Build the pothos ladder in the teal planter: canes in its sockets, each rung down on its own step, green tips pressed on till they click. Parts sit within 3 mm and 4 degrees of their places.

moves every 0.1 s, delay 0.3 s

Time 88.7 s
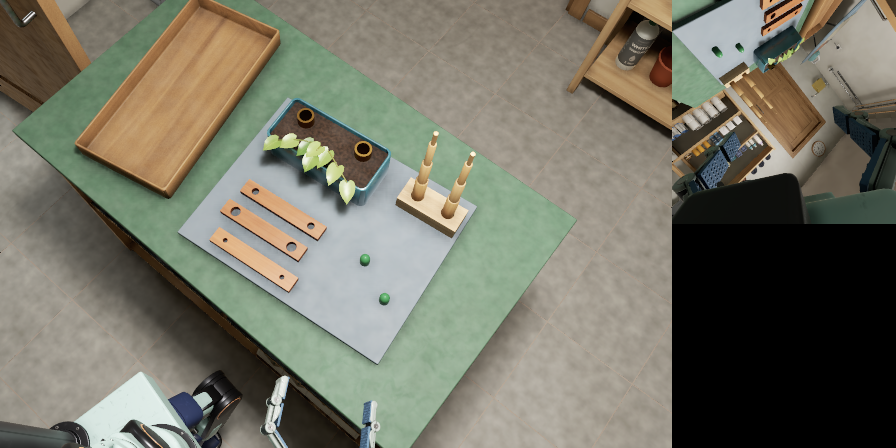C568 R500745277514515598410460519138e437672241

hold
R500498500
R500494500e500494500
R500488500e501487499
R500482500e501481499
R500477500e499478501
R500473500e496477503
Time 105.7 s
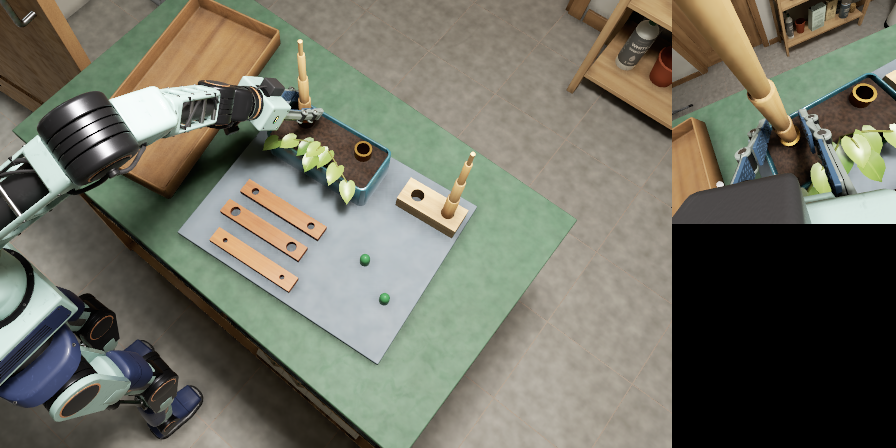C568 R486781430553571546565500424048e426667343

R492495493
R484488486
R480483481
R482483477
R494483469e489481472
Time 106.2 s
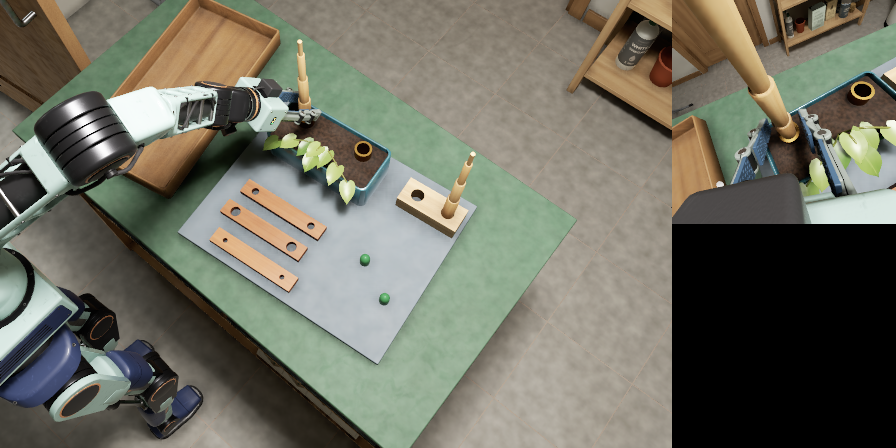C568 R483778427553571546565500424048e424664340

R509483461
R523487458500501501500
R533491460500503501500
R538496465500503500500
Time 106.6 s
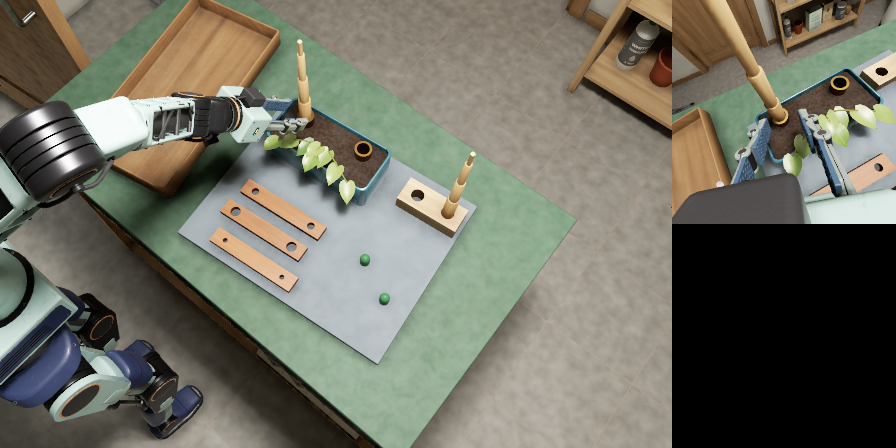C568 R480771414553571546565500424048e419656329

R543499467500504500500
R544502471499503501500
R546504474499503501500
R546506476500506500500
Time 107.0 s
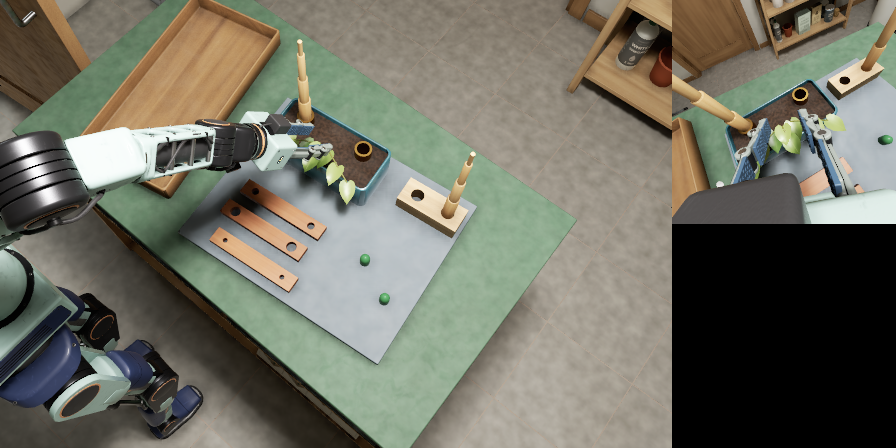C568 R496768398555571543562500421048e419655321

R547508476500509499500
R547509477500511499500
R547511476500514499500
R546513477500516499500
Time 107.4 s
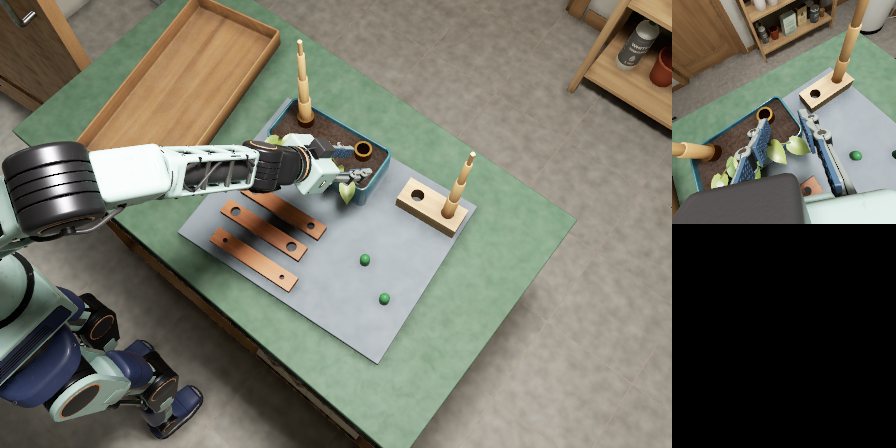C568 R516771387557572539555501417048e424660323

R547514478500516498500
R545516484500513498500
R541517489500510499500
R531515496500507499500
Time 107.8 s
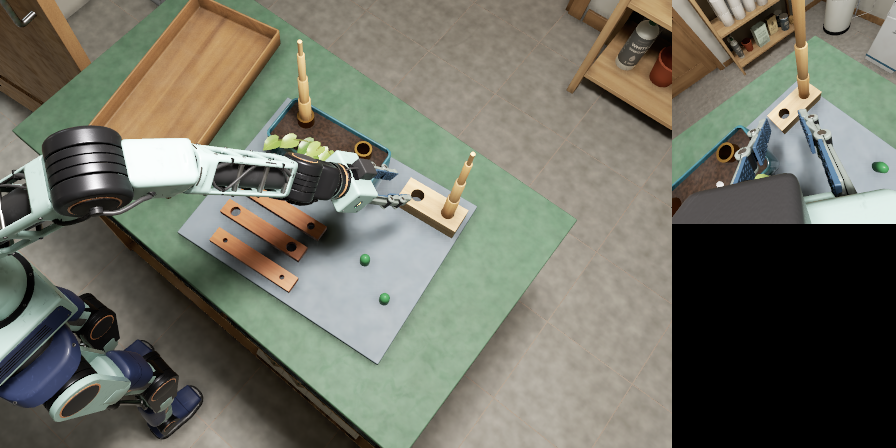C568 R539777376565572525535501406048e429669334

R520511501
R509505502
R503502501
hold
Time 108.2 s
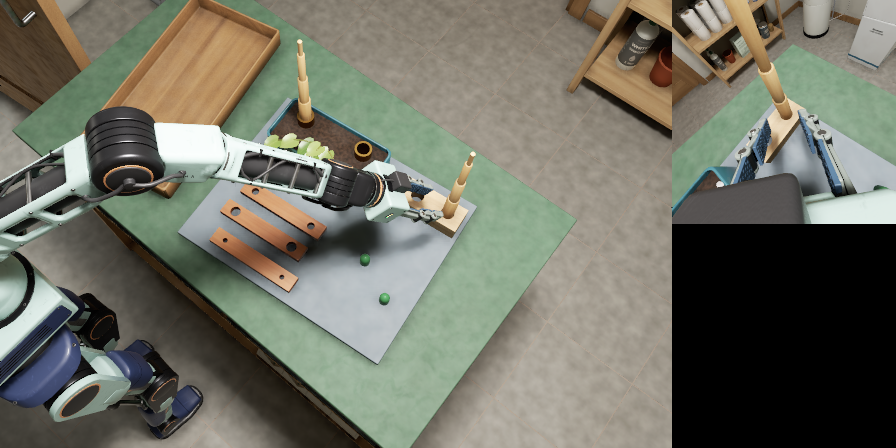C568 R550783374567571520528501404048e433681346

R500500500
R501501500
R508506503e501513513
R516513505e504526519
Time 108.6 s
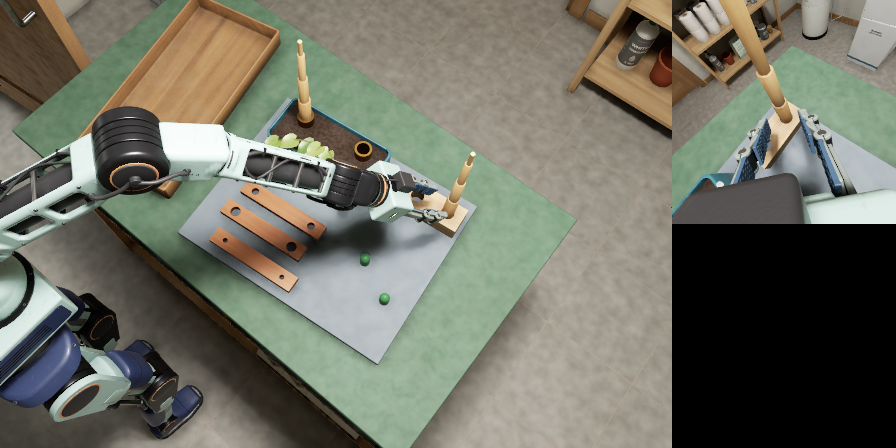C568 R551783374568571519527500404048e433682347

R521517508e506535518
R523517507e506539513
R520514506e506536507
R515510505e505528503
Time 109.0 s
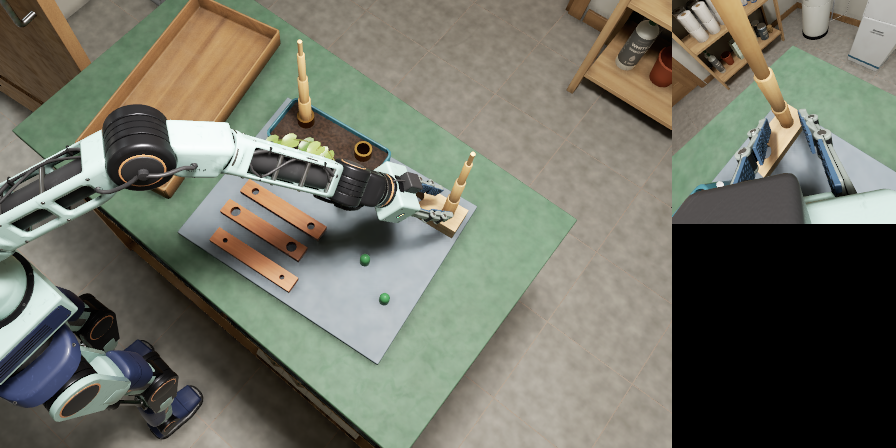C568 R557788376567571520528500404048e435692353

R508505502500501499500e502514501
hold
hold
R501500499500500500460
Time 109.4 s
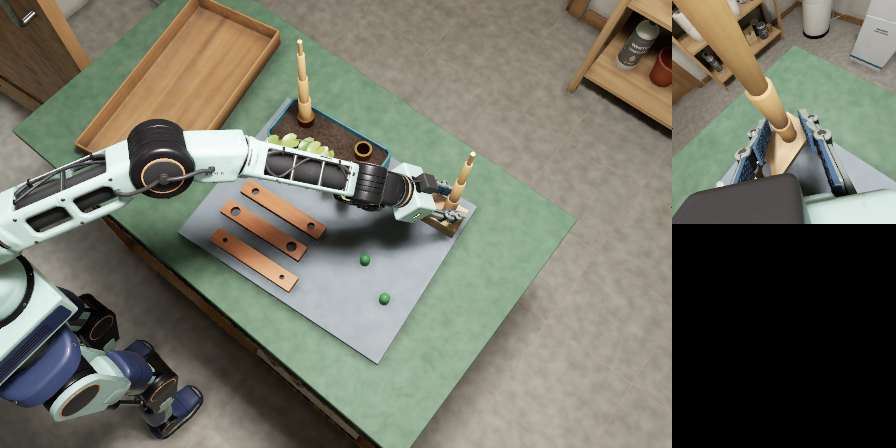C568 R563792378567571519527500404048e437704356

R501500499500500500460
R500500500500500500460
R499500500500500500465
R500500500
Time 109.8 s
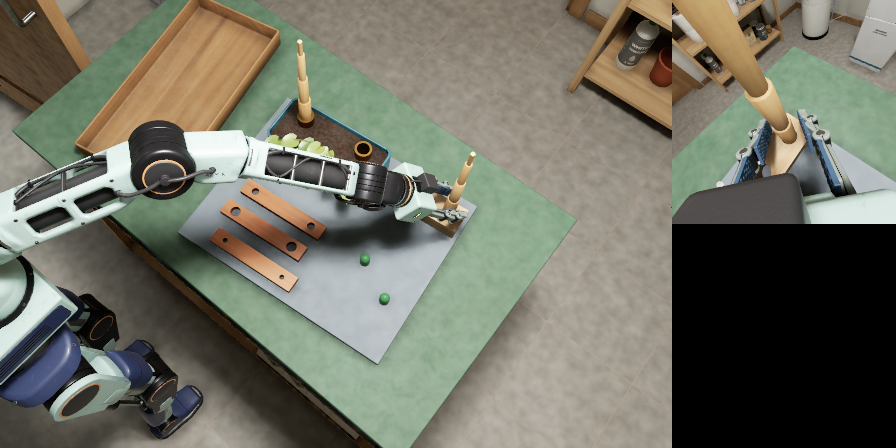C568 R563792378568571519527500404035e437704356

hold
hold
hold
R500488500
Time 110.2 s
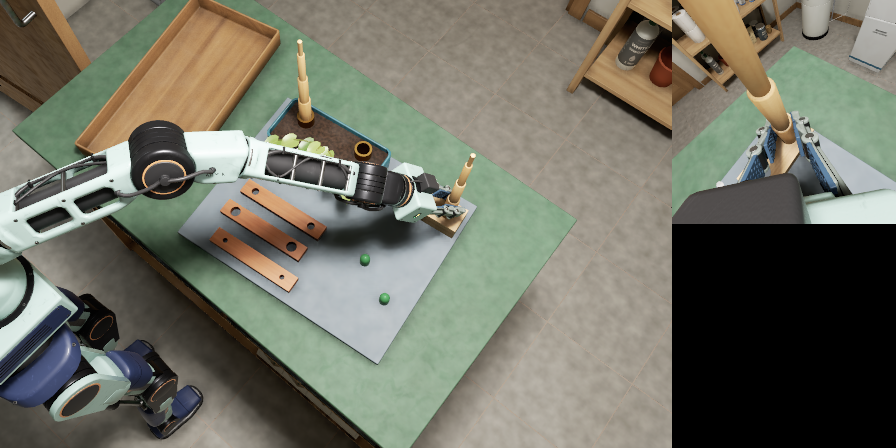C568 R563792378568571519527500404024e437704356

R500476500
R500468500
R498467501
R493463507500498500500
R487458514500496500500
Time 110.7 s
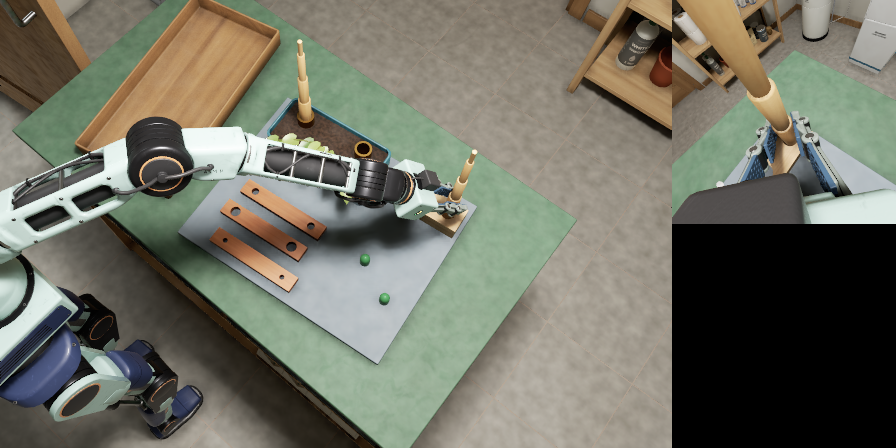C568 R563786378568571519527500404026e435698356

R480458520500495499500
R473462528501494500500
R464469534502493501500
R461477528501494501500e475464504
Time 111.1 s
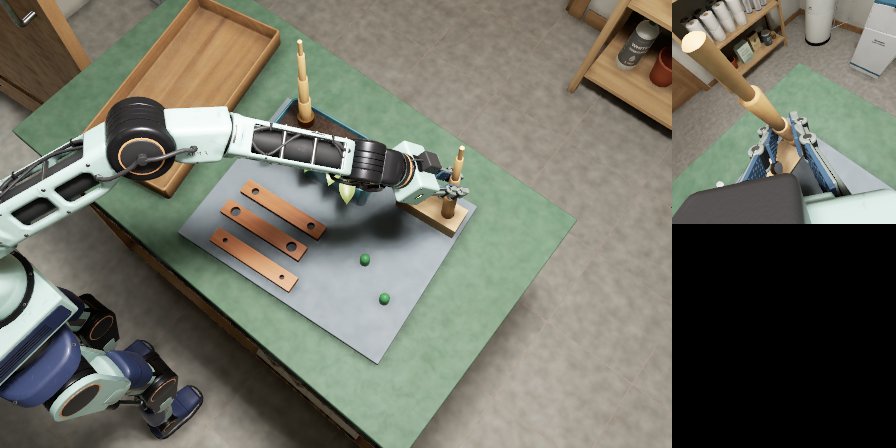C568 R560769381568570521530499405020e430684357

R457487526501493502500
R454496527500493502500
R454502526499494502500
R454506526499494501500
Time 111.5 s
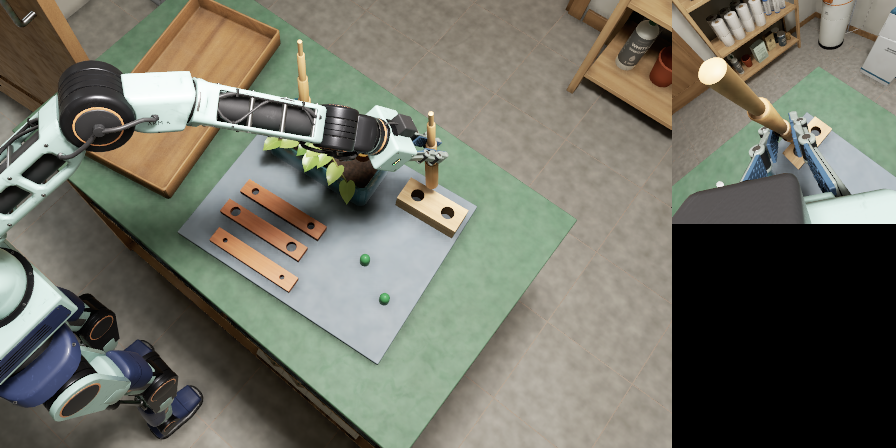C568 R545757394566570528539499408019e419668358

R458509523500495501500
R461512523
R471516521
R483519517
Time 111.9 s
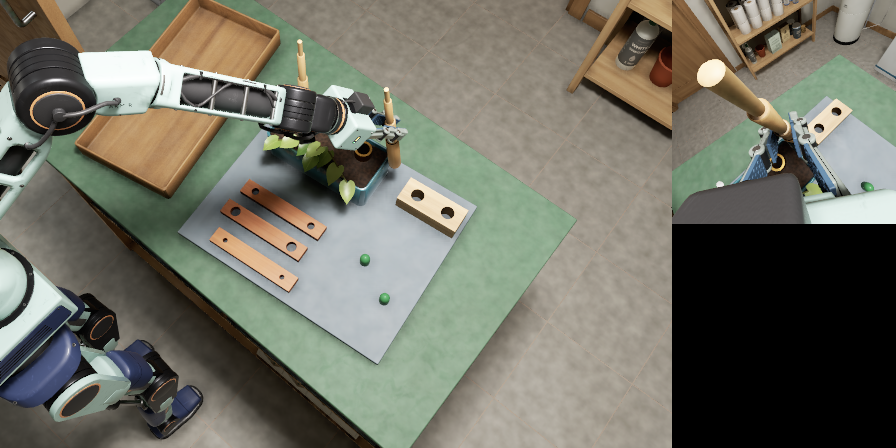C568 R527757403566569531546496411019e412658356

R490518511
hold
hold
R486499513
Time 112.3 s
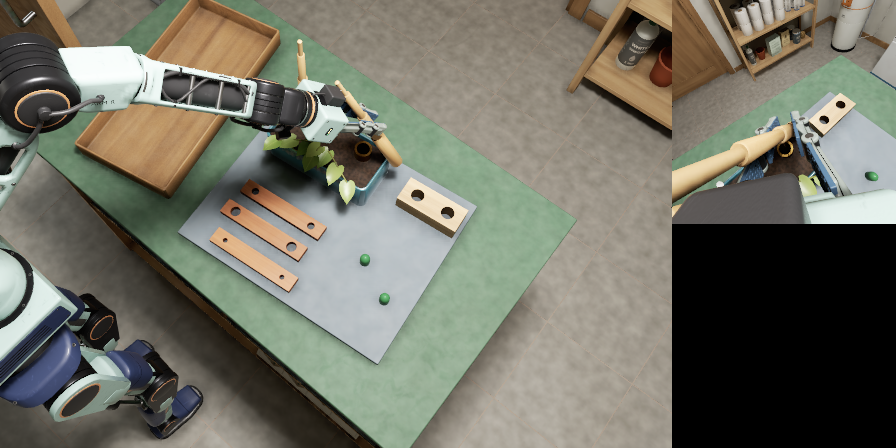C568 R519760407568567529545493411024e411657355

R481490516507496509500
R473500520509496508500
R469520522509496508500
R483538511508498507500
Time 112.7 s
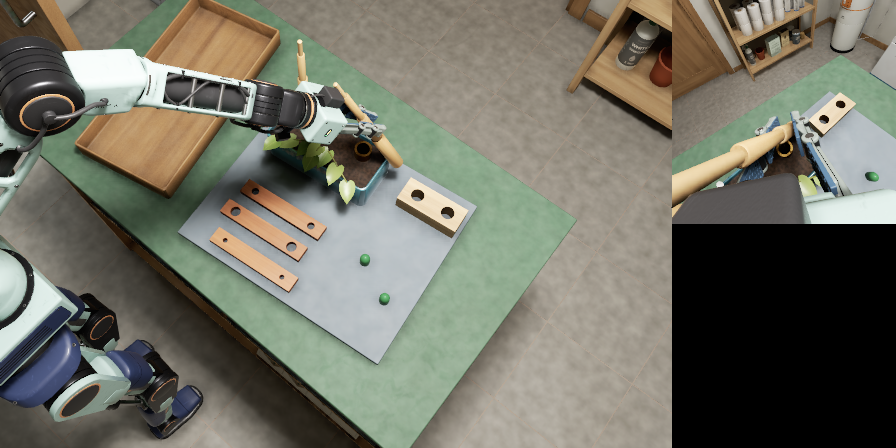C568 R519758407568567530546493411025e409655355

R497554502507498508500
R507554493
R505538486
R499528486
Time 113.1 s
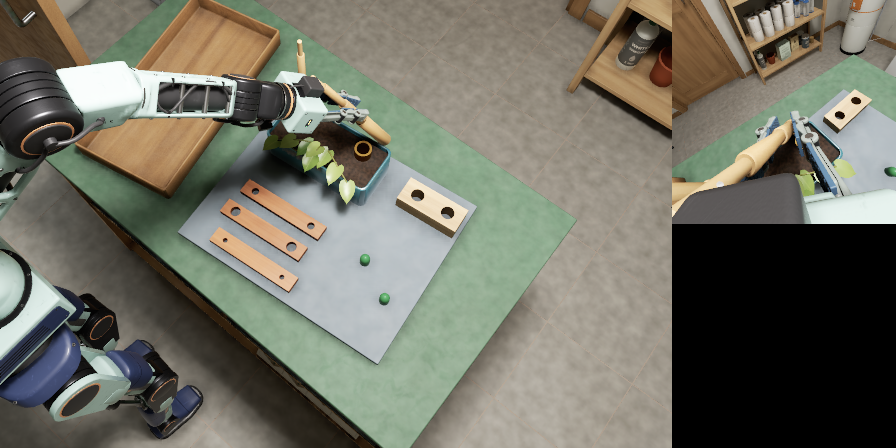C568 R509763416567564539549501413024e423662339

R496524488
hold
R498512490496502504500
hold
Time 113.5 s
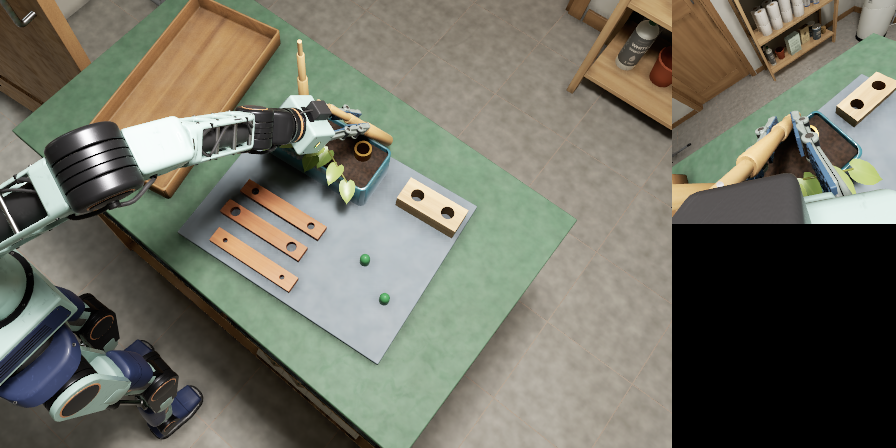C568 R513774414564563543550508414024e429669334

hold
R498507489494502505500
R499502489492501507500
R501499487489499509500
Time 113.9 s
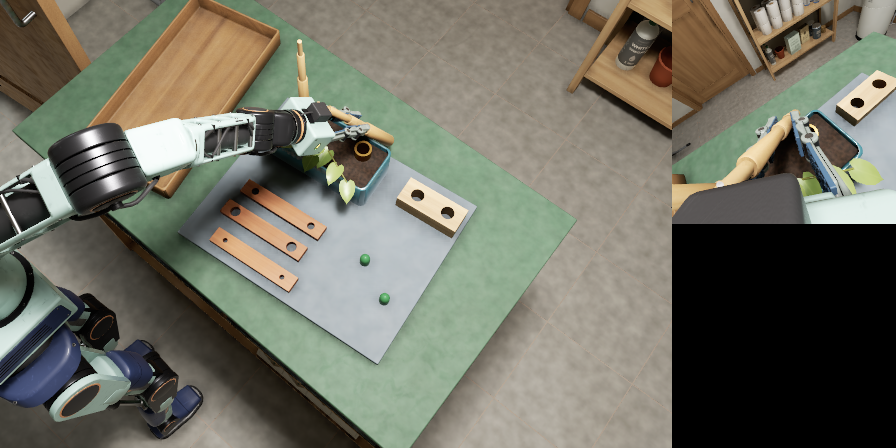C568 R513774414564563544550508414024e430669333

R503498485487496509500
R505499485487494509500e465492565
R506502484486495510500e473505560
R506506483485500511500e478516558
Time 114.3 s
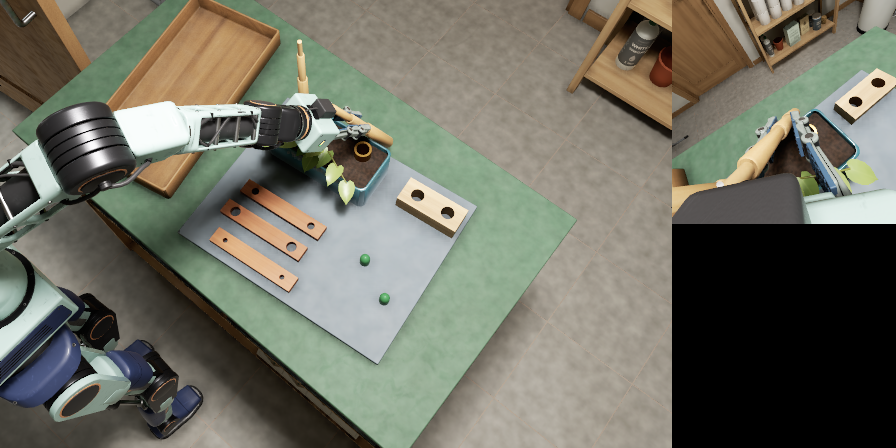C568 R513772414558571541553505416024e422663346

R505510481483505511500
R503512484484508512500
R502513486485510513500
R502510497490508510500
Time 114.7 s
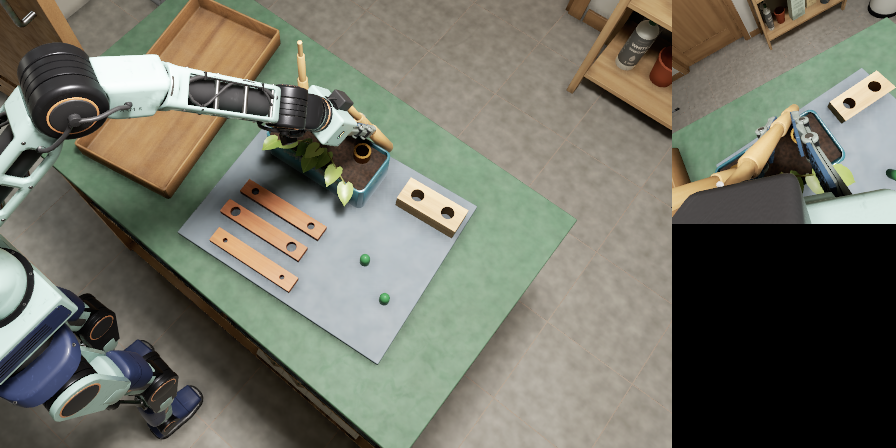C568 R516771411545582535559502420024e414667365

R501508498493506507500
hold
hold
hold
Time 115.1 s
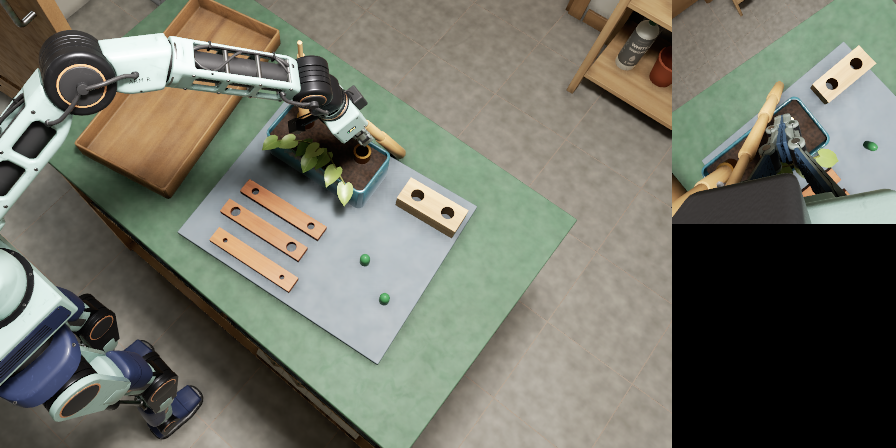C568 R516776408533593515550496413000e415679375

hold
hold
hold
hold
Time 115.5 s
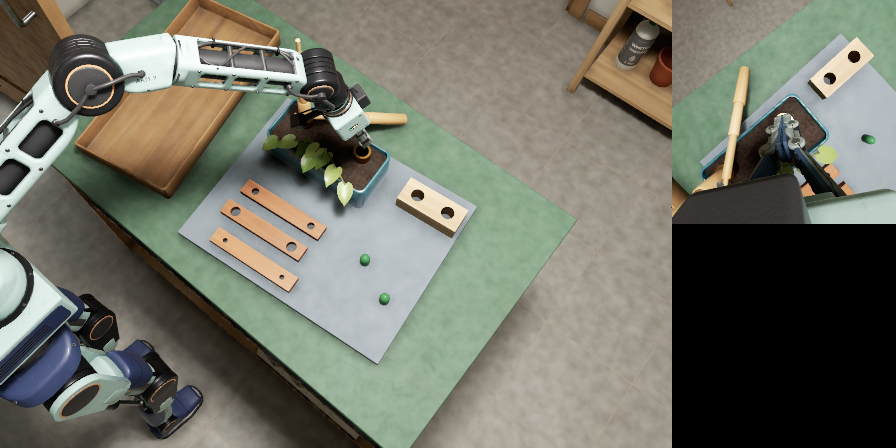C568 R516776407532594513549496413000e415680375

hold
hold
R504493495500499500540
R509485490500497500540
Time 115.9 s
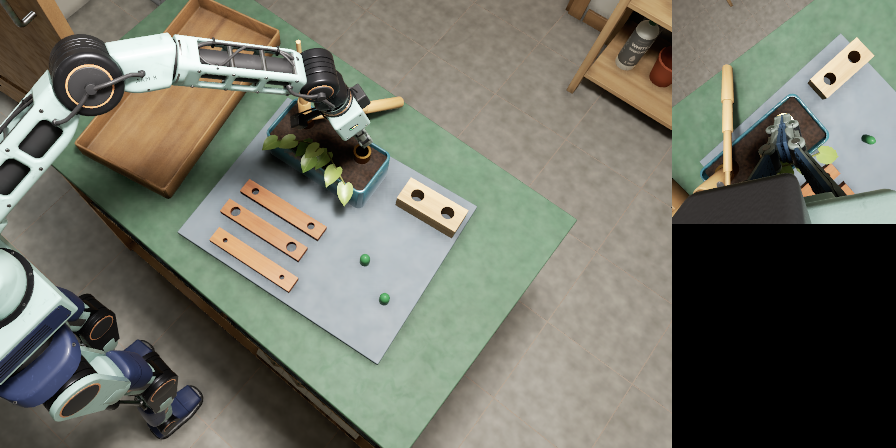C568 R516776407532594513549495413000e415680375

R512481490498490497540
R513481495496482494540
R513480504495477490533
R513481510495475487500
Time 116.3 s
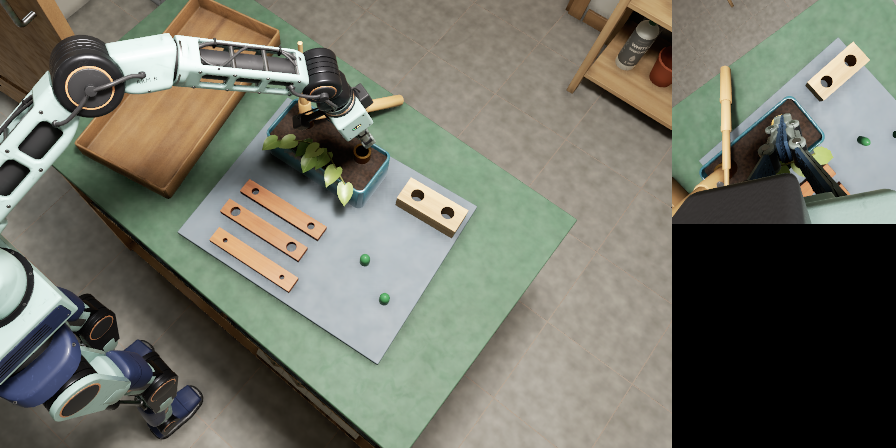C568 R520771404533594514554494416015e416678372

R511484516494475484500
R509489519494477482500
R506494522493477480500
R504498523492477480500
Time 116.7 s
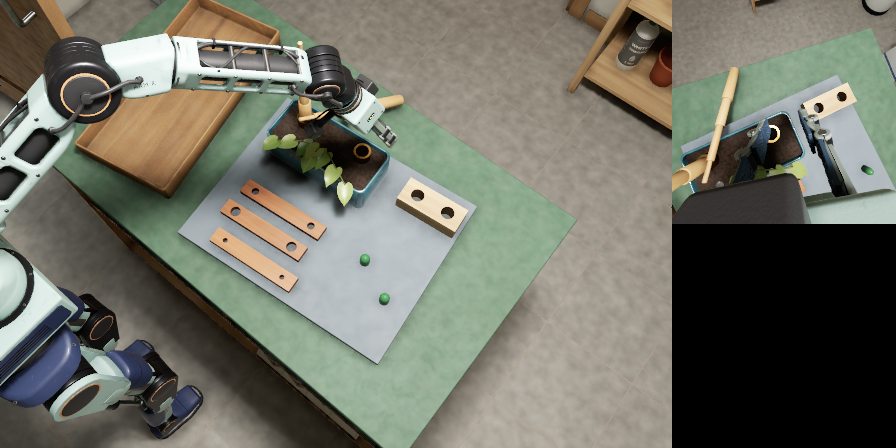C568 R524764407541589519576478438048e415672369

R502503522490478482500
R501506521489478483500
R499508519488477485500
R497509517487475488500
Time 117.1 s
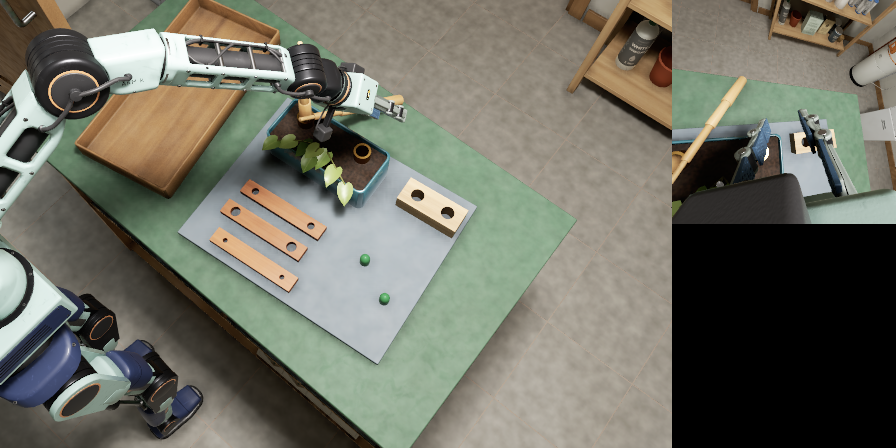C568 R527762416557577527581450470048e413669368

R496511516486474490500
R496511514486474492500
R496512513486473494500
R496512511487473496500
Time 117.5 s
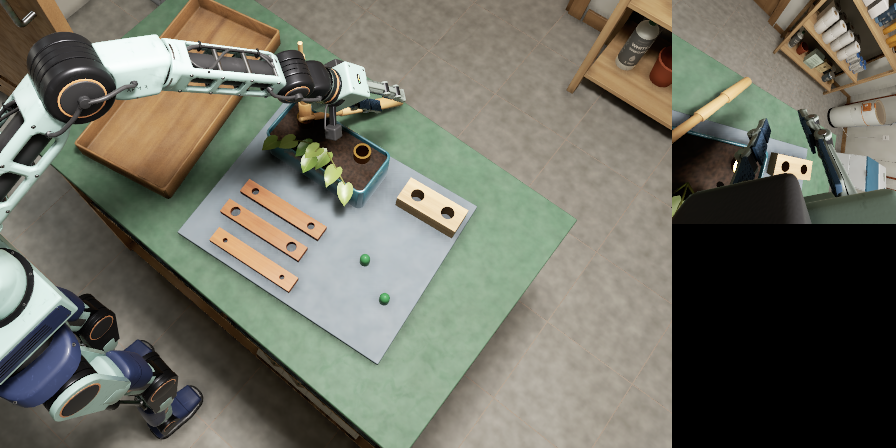C568 R527766424562571534573432510048e417671365

R495513509487473496500
R494513509487473496500e517516485
R494514509487472496500e516519488
R494515508488472496500
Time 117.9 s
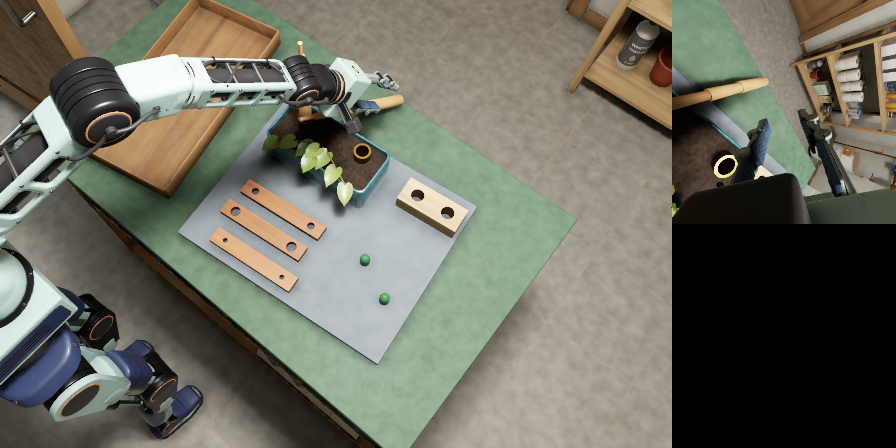C568 R525771429553574542554433551048e426676357

R493516507489472495500
R493516508489473494500
R492518508490473492500
R492520508492474491500
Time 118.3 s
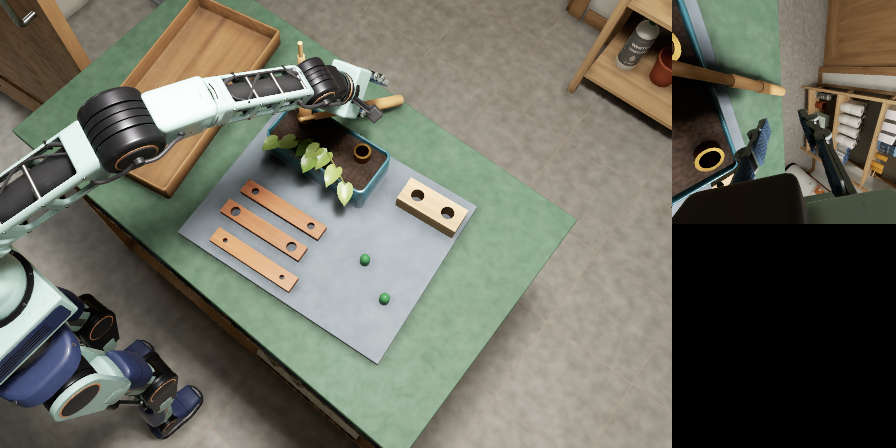C568 R522777433539580546522443579048e432685353

R493519507495479492500
R493517507497485494500
R495517507499492497500
R498517506
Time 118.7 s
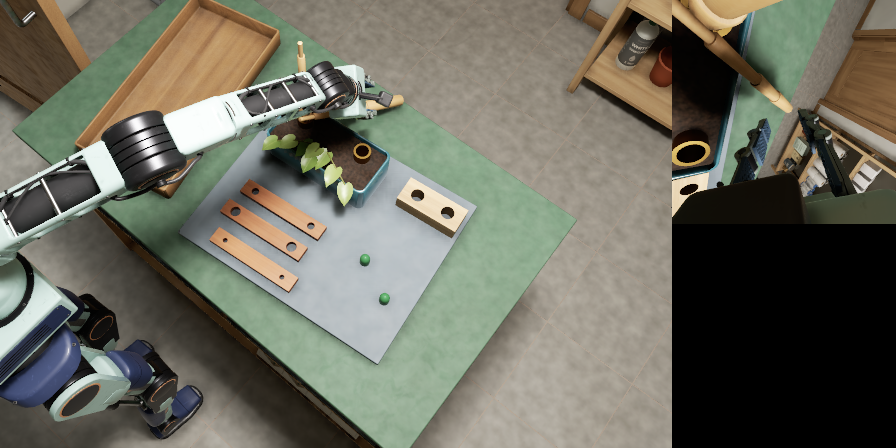C568 R519785436531582548483455588048e436693351

R499511505
R500503502
hold
R500500499500500500500
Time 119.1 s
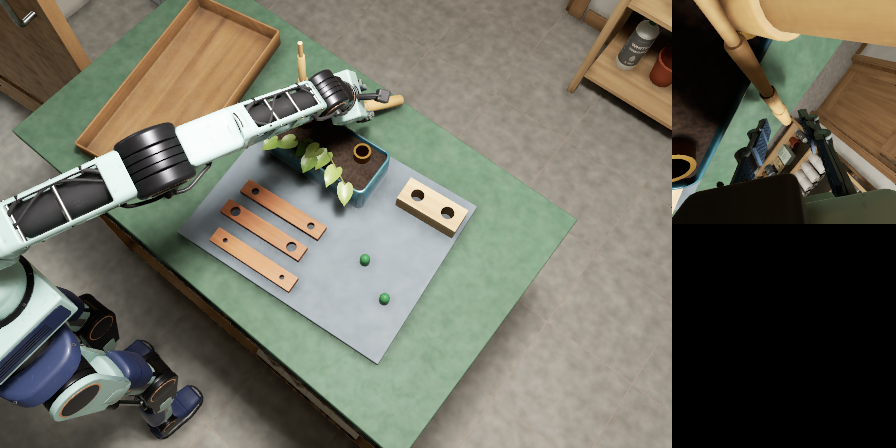C568 R517793439529582549472458586048e437699352

R501502501
R503509503
R505517506
R507522509500501500500
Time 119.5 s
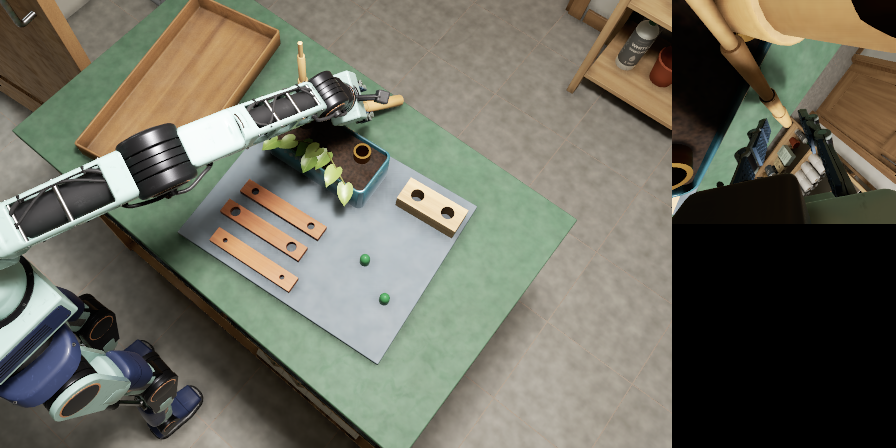C568 R517793439529582549472458586048e437699352

R508522511
R507519510
R505514508
R503507504
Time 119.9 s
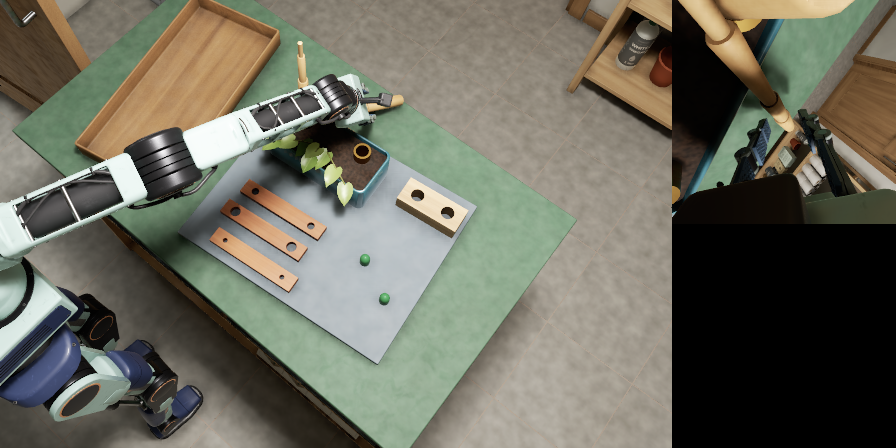C568 R520800442529582549473458587048e437711357

hold
R500500500
R500501499500500499460
R500500499500500499460
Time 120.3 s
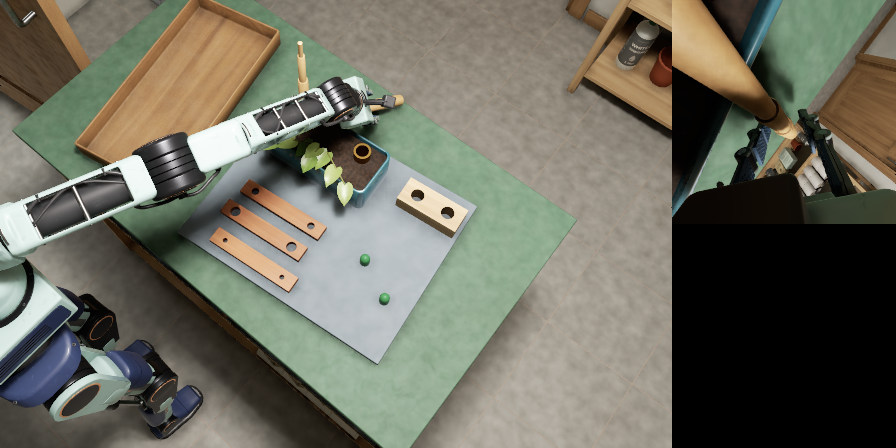C568 R522805445529582549473458587048e436718360

R500499500500500500460
R500499500500500500460
hold
R500501500
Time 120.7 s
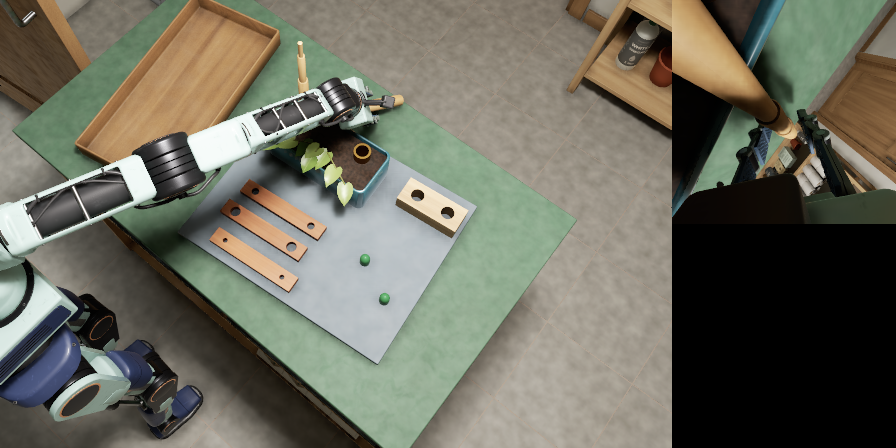C568 R522805444530582549473458587035e436717360

hold
hold
R502489497
R504477493
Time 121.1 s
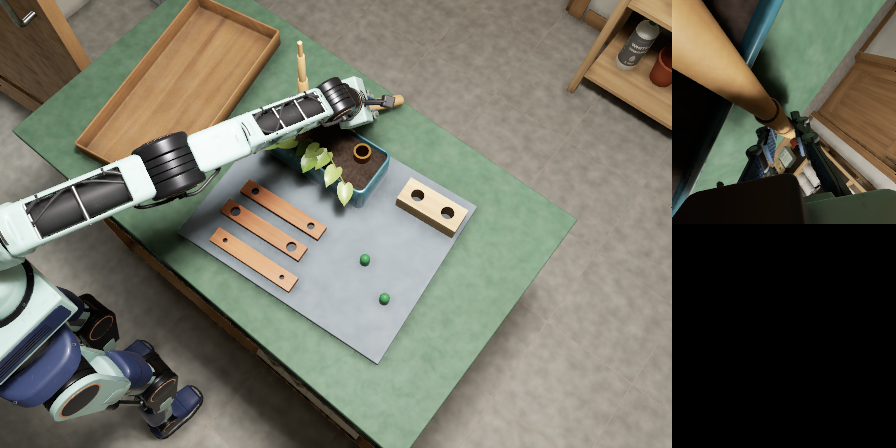C568 R522805445530582549473458587025e436717360

R505469489
R505471489500501501500
R507476489501504503500
R507481490503509505500
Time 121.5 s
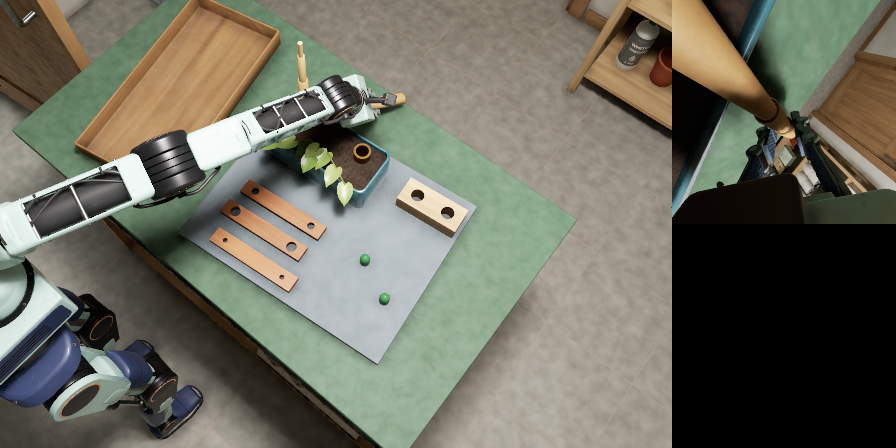C568 R523799443530582549473458587025e437710357

R508484489504513506500
R510482488505515506500
R510483488505516507500
R510484488506516507500
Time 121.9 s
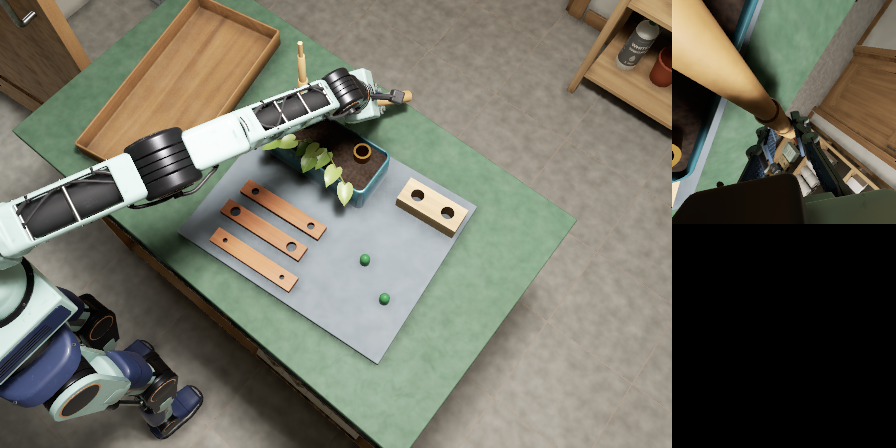C568 R526789438531582549483454587025e437703354

R509484489506516507500
R509484488506516507500
R508485489506516507500
R508486490506516506500
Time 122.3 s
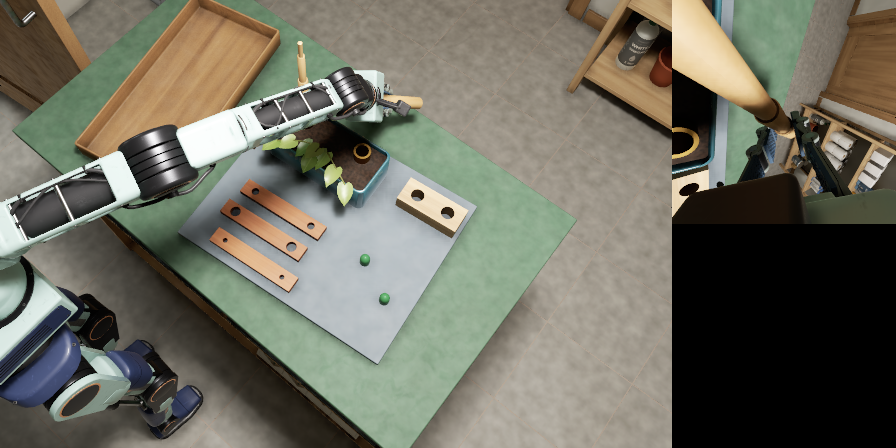C568 R530782433534581548509446584025e437698351

R507485491507516506500
R507484492507516506500
R506485492507516507500
R506485494507515507500
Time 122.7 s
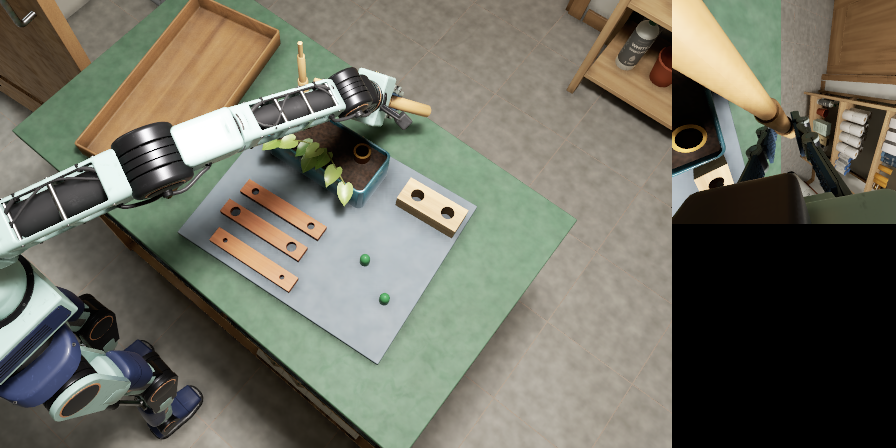C568 R533775428538580547534441573025e436692349

R505485494507515506500
R504483494507516506500
R503484494507516506500
R503483496508516506500
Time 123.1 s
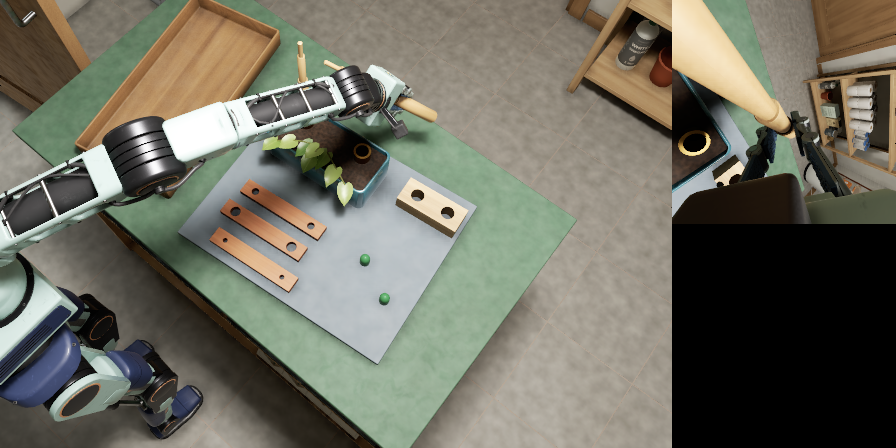C568 R536769425541579547556438556025e435688349

R502484495507516507500
R502483496507515507500
R500483496507515507500
R499483496507516507500
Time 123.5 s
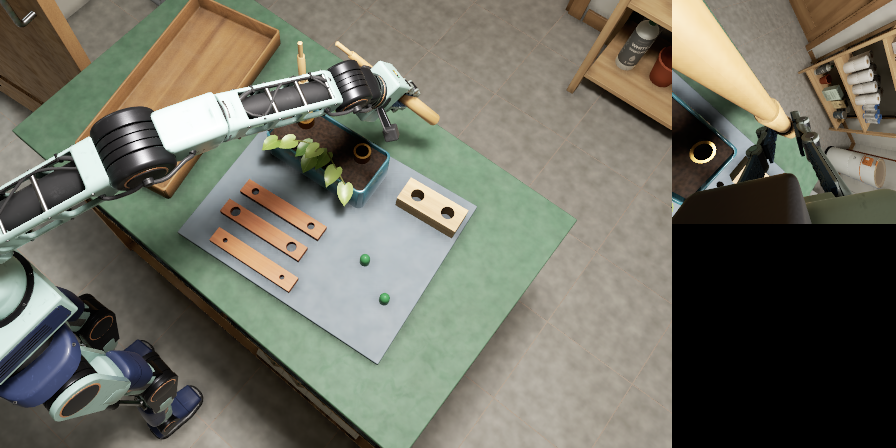C568 R537761423545577546572439533025e433682349

R498484496507516507500
R497484496507516507500
R495485496506516507500
R493485495506516507500
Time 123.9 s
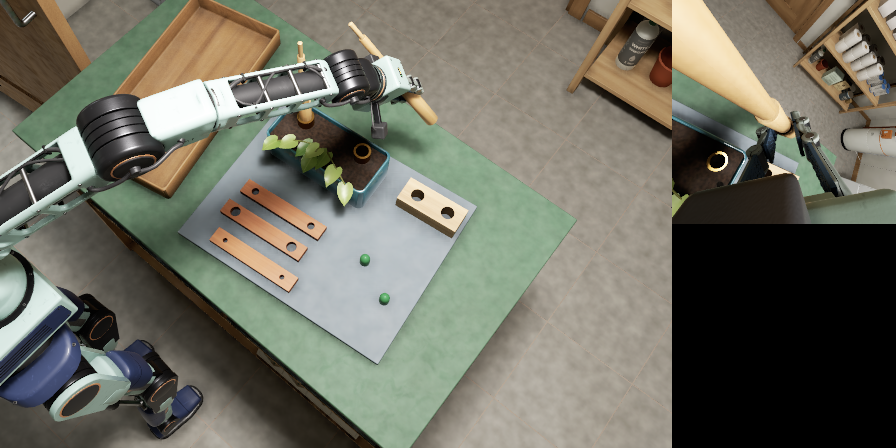C568 R537753421547577543584446505025e429677351

R491486494506515507500
R489488492506515508500
R487491492507516508500
R486493492506516507500
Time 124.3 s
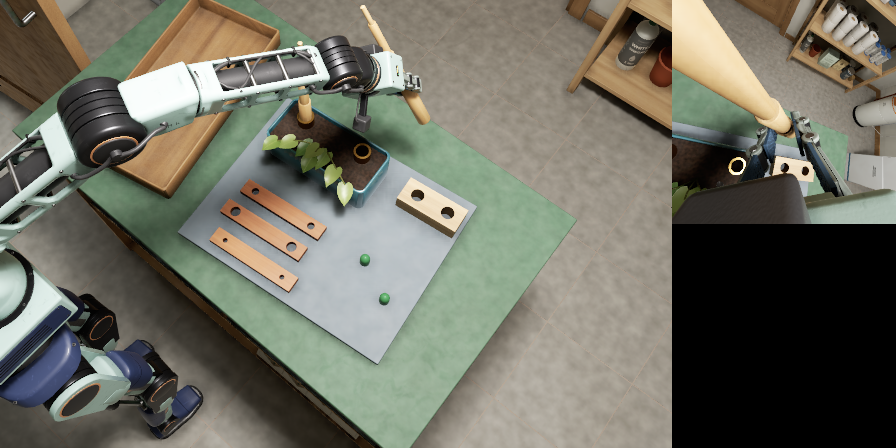C568 R535748419549578539587454482025e424670352

R485496491506516507500
R484499491506516507500
R484503490507516507500e484486506
R484505490507516506500e484488506
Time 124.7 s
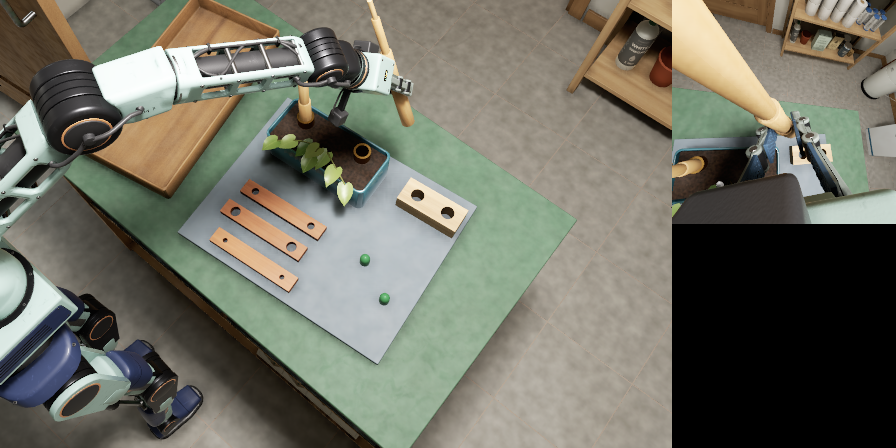C568 R529744416549579536584467458025e418663353

R485508490506516506500
R486513491506516506500
R489516493507516506500
R491520494507516506500
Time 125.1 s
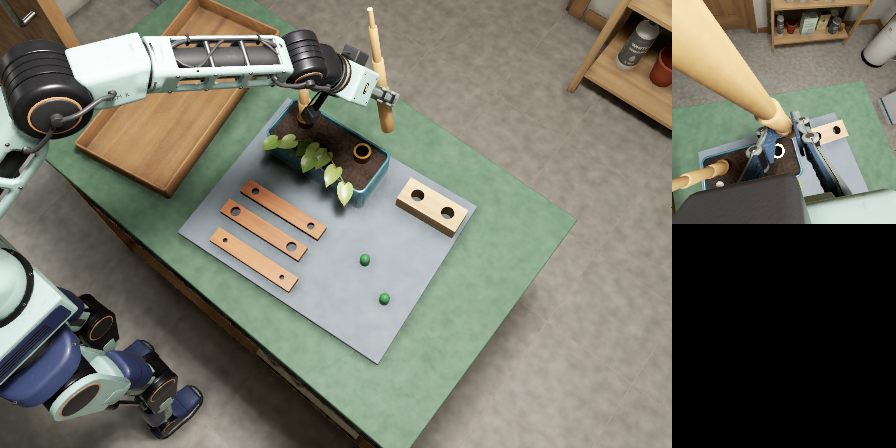C568 R521746411550581532572482433025e412658355

R494521495506515505500
R496521498505512504500
R498518499503508502500
R499514500502504501500
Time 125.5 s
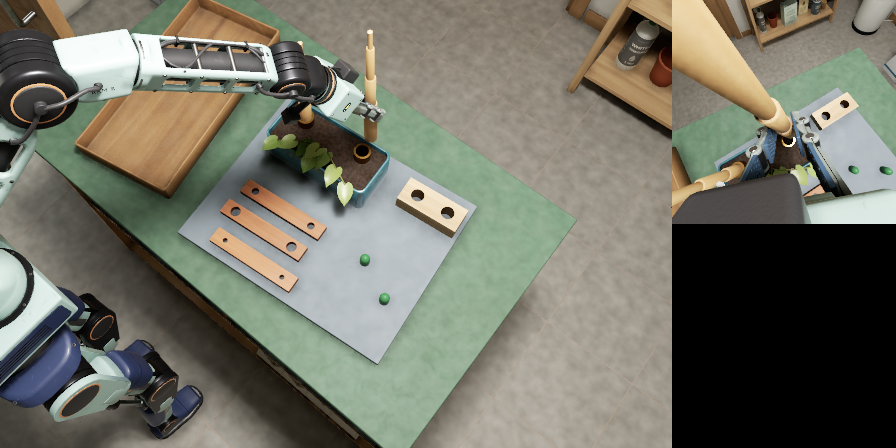C568 R517754408550582529555496416025e409657359

R499508500
hold
hold
hold
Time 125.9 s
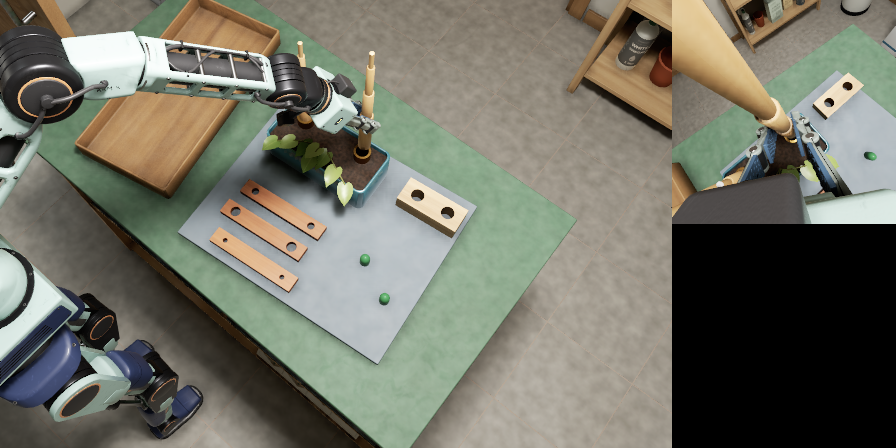C568 R517760408551582527548500412025e410660360

R499505499
R498509498
R499511498
R500508499
